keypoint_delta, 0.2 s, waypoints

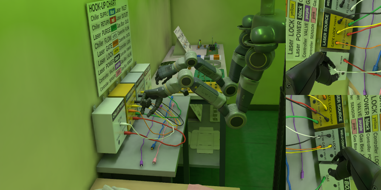R 61 545 1687, -31 75 58, -94 -14 -32, 9, tips 15 30 124, 16 64 125, 6 44 74, -10 40 66, -21 39 60. L -28 545 1263, -52 76 -40, 72 13 -68, 9, tips 15 -30 124, 16 -64 126, 6 -44 74, -10 -40 66, -22 -39 59. Base. Camera 730, -3 34 94, 100 8 0

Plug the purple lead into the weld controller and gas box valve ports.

R491505512521496508528498518t500500500i500500500m500500500r500500500l500500499 L484504474515498485517500473t500500500i500500500m500500500r500500500l500500500 B500500500
